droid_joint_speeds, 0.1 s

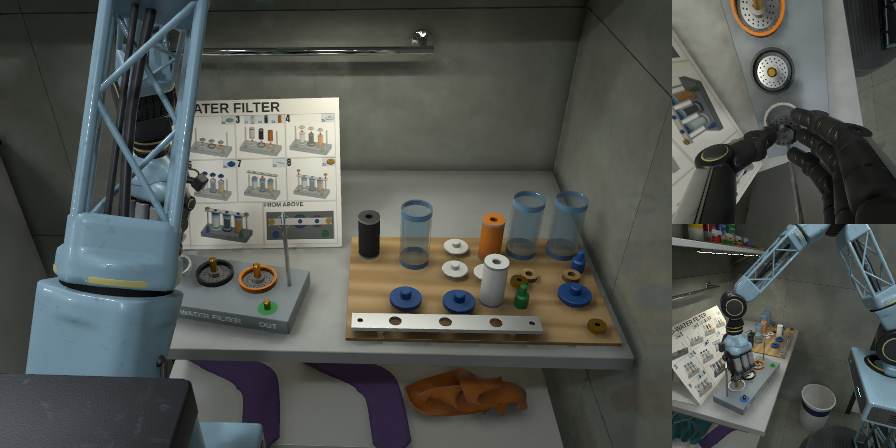R joints 14 34 34 112 -24 44 -123, 635 138 108, -5 2 -100, -91 41 6, 24, tips 0 -21 174, 30 16 176, 0 27 179, -30 16 176. Torso joints 466. Base. Camera -258 -245 780, 81 7 -58, 6 -100 -3

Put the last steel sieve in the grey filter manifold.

[0.00, 0.01, 0.00, -0.01, 0.00, 0.00, 0.00, 0.94, 0.000, 0.000, 0.000, 0.000, 0.000, 0.000, 0.000, 0.000, 0.000, 0.000, 0.000, 0.000, 0.000, 0.000, 0.000, 0.00]
